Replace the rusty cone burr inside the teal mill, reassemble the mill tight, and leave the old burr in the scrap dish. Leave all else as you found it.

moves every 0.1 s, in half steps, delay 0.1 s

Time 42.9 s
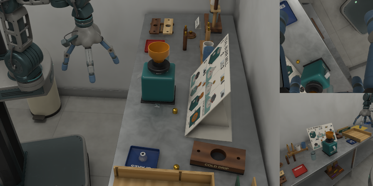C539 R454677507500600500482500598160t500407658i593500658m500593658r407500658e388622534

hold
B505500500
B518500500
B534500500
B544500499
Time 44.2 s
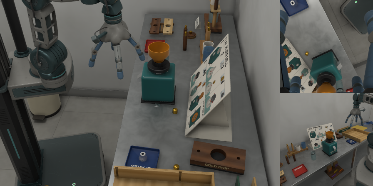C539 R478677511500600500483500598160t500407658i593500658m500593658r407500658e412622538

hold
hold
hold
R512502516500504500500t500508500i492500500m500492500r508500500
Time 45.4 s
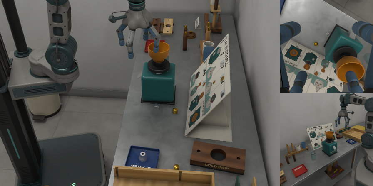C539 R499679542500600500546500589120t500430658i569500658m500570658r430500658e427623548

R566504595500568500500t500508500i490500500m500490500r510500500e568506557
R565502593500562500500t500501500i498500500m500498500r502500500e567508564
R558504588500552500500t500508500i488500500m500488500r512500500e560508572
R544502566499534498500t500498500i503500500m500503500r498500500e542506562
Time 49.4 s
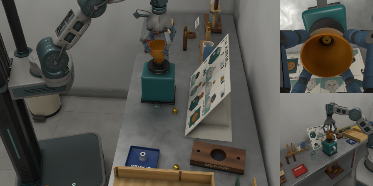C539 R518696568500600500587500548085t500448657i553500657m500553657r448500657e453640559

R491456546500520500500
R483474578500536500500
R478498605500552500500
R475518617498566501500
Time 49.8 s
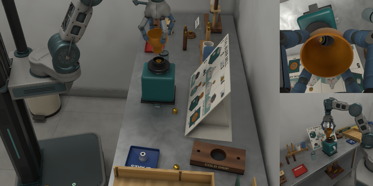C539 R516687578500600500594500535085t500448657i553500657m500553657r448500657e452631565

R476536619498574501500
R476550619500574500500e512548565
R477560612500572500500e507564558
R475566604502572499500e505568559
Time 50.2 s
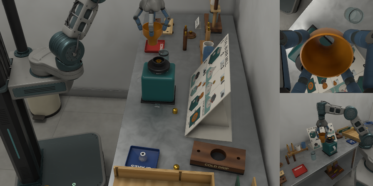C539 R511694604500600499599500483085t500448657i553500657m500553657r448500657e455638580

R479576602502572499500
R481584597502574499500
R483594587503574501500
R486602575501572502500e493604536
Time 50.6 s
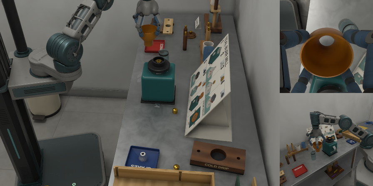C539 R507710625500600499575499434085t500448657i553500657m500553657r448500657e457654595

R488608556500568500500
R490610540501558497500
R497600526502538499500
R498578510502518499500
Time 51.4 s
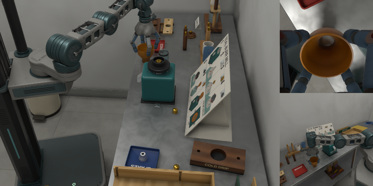C539 R504746640500600500526500403085t500448657i553500657m500553657r448500657e458689605

hold
hold
hold
hold
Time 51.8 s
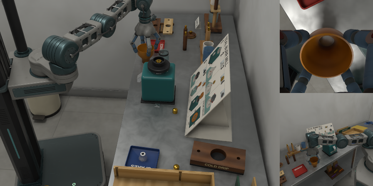C539 R504746640500600500526500403085t500448657i552500657m500553657r448500657e455689601

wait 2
Rt500507499i489500498m500489498r511500498
Rt500503500i495500500m500495500r504500500
R501502502t500499500i501500500m500501500r499500500
R501498502t500497500i503500500m500503500r497500500
R500480500t500495500i505500500m500504500r496500500
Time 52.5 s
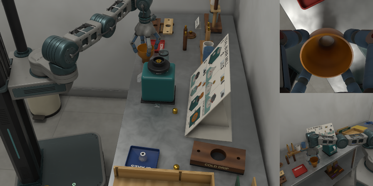C539 R504746640500600500526500403088t500447657i554500657m500554657r447500657e455690601

R501456497500500500500t500491500i508500500m500508500r492500500
R503428488500508500500t500493500i506500500m500506500
R507410472500516500500t500496500r496500500
R511408447500528500500i501500500m500501500
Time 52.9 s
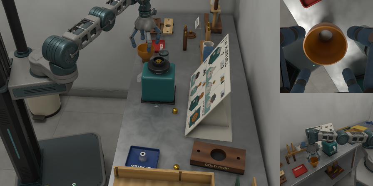C539 R504734638500600500522500403103t500439657i560500657m500561657r440500657e455681601

R516414420500538500500
R521426402498544501500e495424432
R522438395498546501500e493432428
R522448391500546500500e498448435
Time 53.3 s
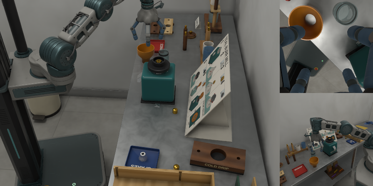C539 R508717621500600500494500400103t500439657i561500657m500561657r440500657e455663591

R523454388500546500500e498452435
R524464385499546503500e499460432
R525468383498546501500
R525478383500546500500
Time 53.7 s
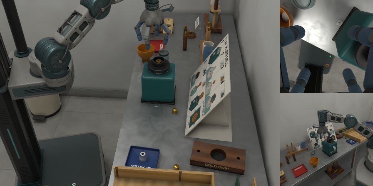C539 R513708596500600500460500408103t500439657i561500657m500561657r440500657e454653576

R524486385500544500500
R520500396500534500500
R515516418498522501500
R509534454498512501500
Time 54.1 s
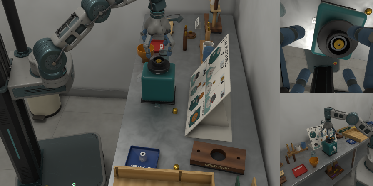C539 R517706573500600501436501423103t500439657i561500657m500561657r440500657e456650564

R504544480
R500540496e494542496
R500528500e491530495
R500514500
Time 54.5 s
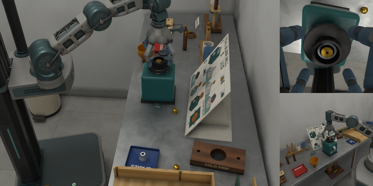C539 R518714569500600500433500425103t500439657i561500657m500561657r440500657e457657561

R501506502
hold
hold
Rt500506500i494500500m500494500r506500500
Rt500512500i488500500m500488500r512500500
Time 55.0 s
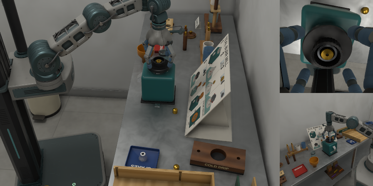C539 R518716569500600500433500425103t500439657i561500657m500561657r440500657e456659561

Rt500512500i488500500m500488500r512500500
R501502497500498500500t500512500i488500500m500488500r512500500
Rt500512500i488500500m500488500r512500500
Rt500512500i488500500m500488500r512500500
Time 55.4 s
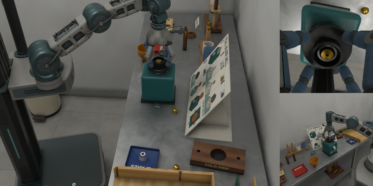C539 R518716569500600500434500425078t500452657i549500658m500549658r452500658e456659561

Rt500512500i488500500m500488500r512500500
R500502500500498500500t500502499i496500499m500496499r504500499
Rt500510497i484500495m500484495r516500495
R500502500500492500500t500518493i472500488m500472488r528500488
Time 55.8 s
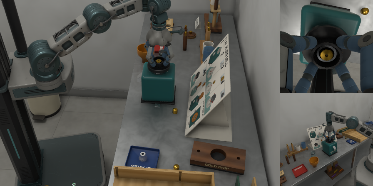C539 R518716569500600500434500424054t500464658i537500658m500537658r463500658e456660561

R500500500500456500500t500524489i464500482m500464482r536500482
R500500500500416500500
R500498500500396500500
R499498498502392499500t500522490
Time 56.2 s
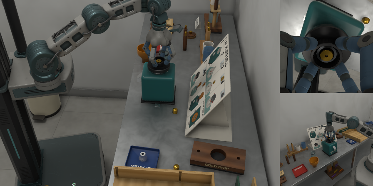C539 R518716569499600500462500408050t500466656i535500657m500535657r465500657e455660560

R499498498502392499500t500522491i466500483
R500498500502394499500
R502498499502394499500
R502498499502394499500
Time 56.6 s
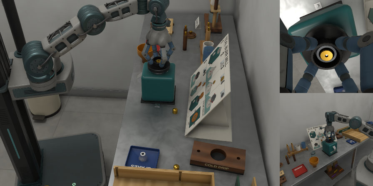C539 R518716569500600500540500408050t500466656i535500657m500535657r465500657e451659557

R502498499500394500500
R502498499500394500500
R502498499502394499500
R502498499502394499500
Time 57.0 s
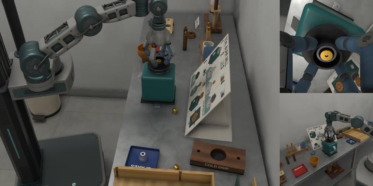C539 R518716569500600499594500465050t500466656i535500657m500535657r465500657e449658553

R502498499500394500500e505504496
R502498499501394502500
R502498499500394500500
R502498499500394500500
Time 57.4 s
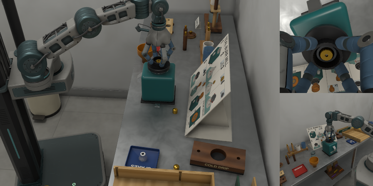C539 R518716569500600500591500542050t500466656i535500657m500535657r465500657e448660551

R501498502500394500500
R501498502500394500500e499490498
R501498502500394500500
R501496502500394500500
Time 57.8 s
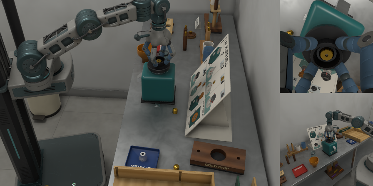C539 R518716568500600500533500594050t500466656i535500657m500535657r465500657e449659549

R501496502500394500500e502498499
R500496500500394500500
R500494500500394500500e498502505
R500494500500394500500
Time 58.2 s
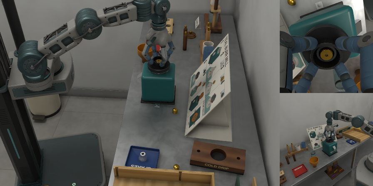C539 R518716568500600500456500590050t500466656i535500657m500535657r465500657e450659548

R500494500500394500500e497500508
R501494502500394500500
R498494501499394498500
R500494500499400498500
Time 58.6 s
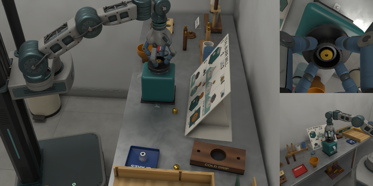C539 R518716569499600500405499531050t500466656i535500657m500535657r465500657e450658549

R500494500500438500500
hold
hold
hold
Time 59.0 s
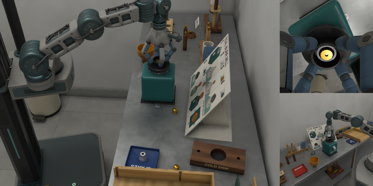C539 R518715569499600500401499483050t500466656i535500657m500535657r465500657e451659547

R500498500t500511496i482500493m500481493r519500493
Rt500500499i501500500m500499500r501500500
Rt500498500i502500500m500502500r498500500
R500500500500508500500t500496500i504500500m500504500r496500500
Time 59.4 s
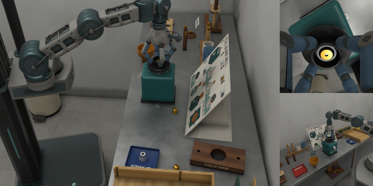C539 R518715569500600500401500484053t500464656i536500657m500537657r464500657e451659547

R500500500500546500500t500494501i506500500m500506500r493500500
R498500501500586500500t500493501i506500500m500507500r493500500
R498500501500604500500m500504500r495500500
R500500500499606498500r498500500
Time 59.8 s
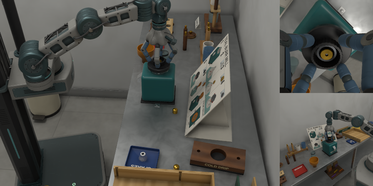C539 R518715569500600500404500526066t500458657i542500657m500543657r457500657e450658548

R500500500500606500500e499514503
R498500501500606500500
R500500500500608500500e501502502
R500500500500608500500e505502496
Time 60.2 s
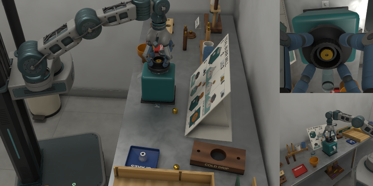C539 R518716569500600500452500587068t500456657i544500657m500544657r456500657e449659549

R501500497500608500500
R501502497501606502500e502496499
R499500503501606502500
R500500500500608500500
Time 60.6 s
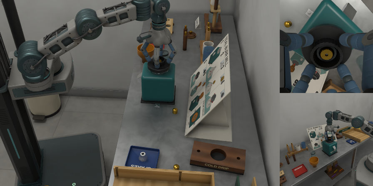C539 R518715568500600500529500596068t500456657i544500657m500544657r456500657e449660549

R498500501500608500500
R498498501500606500500
R500500500500606500500
R500502500500606500500
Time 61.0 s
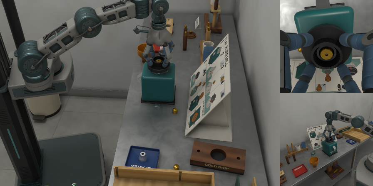C539 R518715568500600500589500545068t500456657i544500657m500544657r456500657e448659551

R501500502500606500500e500502500
R501500502500606500500
R499500498500608500500e500470485
R500498500500606500500
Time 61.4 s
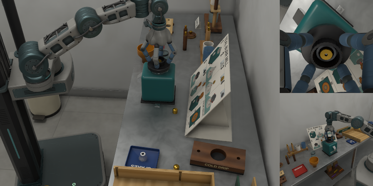C539 R518716569500600500595500468068t500456657i544500657m500544657r456500657e449659553

R497498499500610500500e499476487
R500500500500608500500
R501500502502606499500e499496494
R499500498502608499500
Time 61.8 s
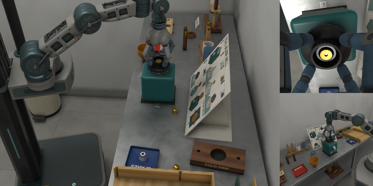C539 R518715569500600500543500410068t500456657i544500657m500544657r456500657e449654551

R498498496500608500500
R500500500500608500500
R501500502500608500500
R499500498500608500500e502528508
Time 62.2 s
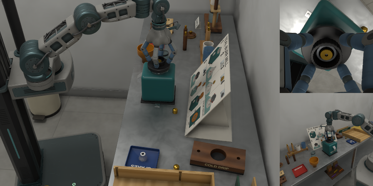C539 R518715569500600500465500406068t500456657i544500657m500544657r456500657e448654550

R500500500500606500500
R499502503500600500500
R501500502500562500500
R500502500500522500500
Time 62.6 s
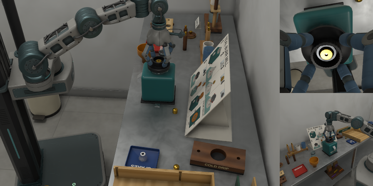C539 R518715569500600500411500455068t500456657i544500657m500544657r456500657e449660553

hold
hold
Rt500505500i495500500m500495500r505500500
Rt500511500i489500500m500489500r511500500
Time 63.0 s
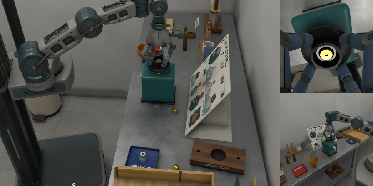C539 R518715569500600500409500458068t500456657i544500657m500544657r456500657e449660553

R500500500500498500500t500511500i489500500m500489500r511500500
Rt500503499i495500499m500495499r505500499
Rt500509496i485500494m500484494r515500494
R500500500500492500500t500518492i472500487m500471487r529500487
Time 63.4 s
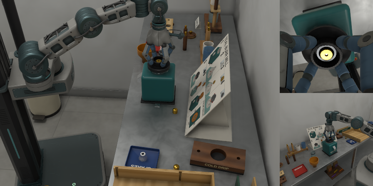C539 R518715569500600500409500458054t500464657i537500657m500537657r463500658e449660553

R500498500500454500500t500523489i465500482m500465482r535500482
R500498500500416500500t500522491i466500483
R500496500500398500500m500466483r534500483
R500496500500396500500
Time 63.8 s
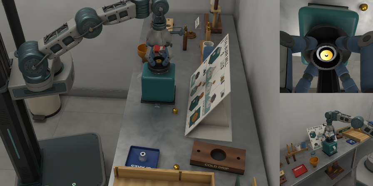C539 R518716569500600500435500424051t500465656i535500656m500535657r465500656e449660552

R500496500500396500500
R500496500502394499500
R500496500502394499500
R500496500502396499500
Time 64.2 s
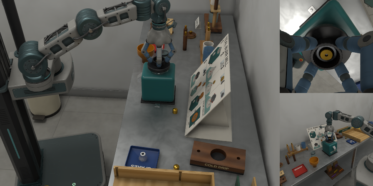C539 R518716569500600500508500400051t500465656i535500656m500535657r465500657e450660549

R500496500500396500500
R500496500500396500500e492496510
R500496500500396500500
R500496500502392499500
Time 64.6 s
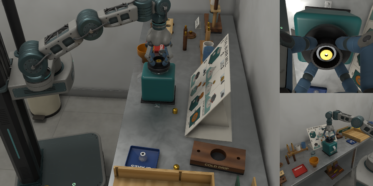C539 R518715569500600500574500433051t500465656i535500656m500535657r465500657e450660548

R500496500500392500500
R500496500500394500500
R500496500500396500500e494492505
R500496500501396502500
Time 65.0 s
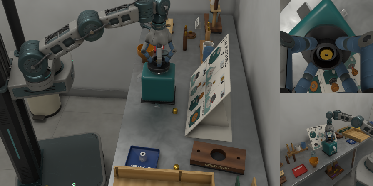C539 R518715569500600500600500508051t500465656i535500656m500535657r465500657e451660547

R500496500500394500500
R500496500500394500500e492502510
R500496500500396500500e480440523
R500496500500392500500
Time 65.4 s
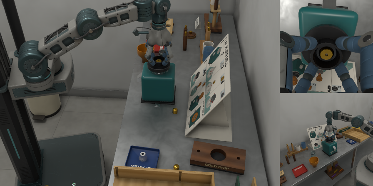C539 R518715569500600501566500575051t500465656i535500656m500535657r465500657e450659548

R500496500497390499500
R500494500499394498500
R500494500500396500500
R500494500500396500500
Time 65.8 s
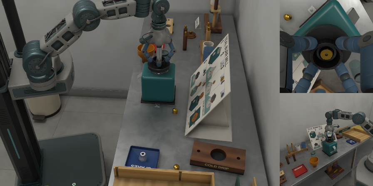C539 R518715569500600500492500600051t500465656i535500656m500535657r465500657e448651550

R500494500500394500500
R500492500499394498500e500502504
R500492500499394498500e497504503
R500492500500396500500e503500501
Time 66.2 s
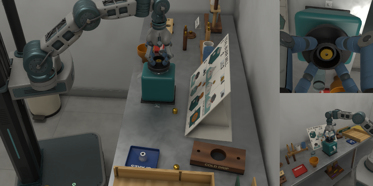C539 R518715569500600500424500565051t500465656i535500656m500535657r465500657e448650550

R500492500500396500500e500500500
R500492500500402500500
R500492500499438498500
R500494500499476498500
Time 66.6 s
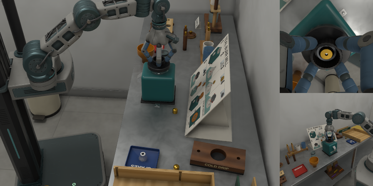C539 R518715569499600500400499498051t500465656i535500656m500535657r465500657e449650550

hold
hold
R500496500500502500500t500516494i474499488m500473488r526499488
Rt500505498i491500497m500491497r509500497
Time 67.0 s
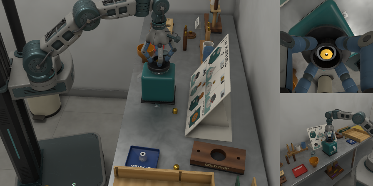C539 R518715569500600500400500493051t500465656i535500656m500535657r465500657e448650550

R500498500500502500500t500499500i501500500m500501500r499500500
R500498500500508500500t500497500i503500500m500503500r497500500
R500498500500538500500t500495500i505500500m500504500r495500500
R500500500500572500500t500493500i506500500m500506500r494500500
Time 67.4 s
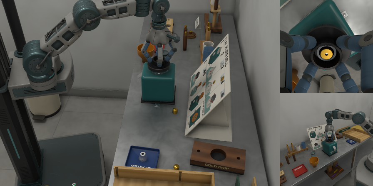C539 R518715569500600500400500500057t500463656i538500657m500538657r462500657e448650550

R498502501500588500500t500495501m500506500r494500500
R498500501500590500500t500497501m500504500r497500500e501502502
R498500501500590500500i502500501
R500500500500592500500r500500501
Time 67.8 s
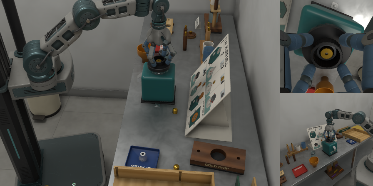C539 R518715569500600500420500559069t500456657i543500657m500544657r456500657e448650550

R500500500500592500500
R500500500501590502500e501508497
R500500500501590502500
R499500498500584500500
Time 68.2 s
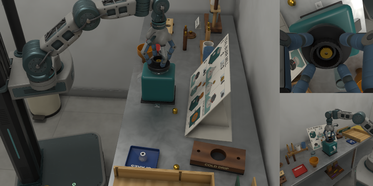C539 R518715569500600500475500597069t500456657i544500658m500544657r456500658e448650550

R500502500500552500500
R500500500500520500500
hold
hold
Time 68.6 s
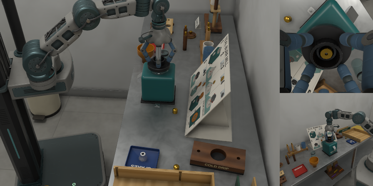C539 R518715569500600500507500600069t500456657i544500658m500544657r456500658e448650550

R500500500500498500500t500505501i494500500m500495501r507500500
Rt500511501i488500500m500489501r512500500
R500500500500498500500t500511500i488500500m500489500r507500500
Ri494500500m500494500r506500500
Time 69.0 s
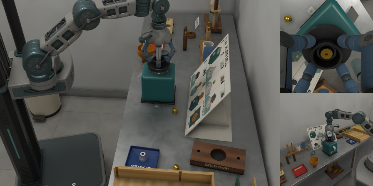C539 R518715568500600500507500600056t500463658i538500658m500538658r463500658e448650550

Rt500506497i492500497m500493497r509500497
R501500502500492500500t500515494i478500491m500478492r523500491
R501500502500452500500t500523490i466500484m500466484r535500483e503506501
R498498501500412500500t500526488i462500480m500463481r538500480
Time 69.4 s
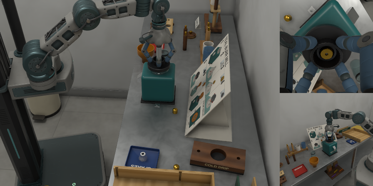C539 R518715568500600500500500600052t500465657i536500658m500536658r465500658e448650550

R498496501500394500500i462500480m500463481r538500480
R498496501500390500500e501498502
R498494501500388500500
R498494501500388500500
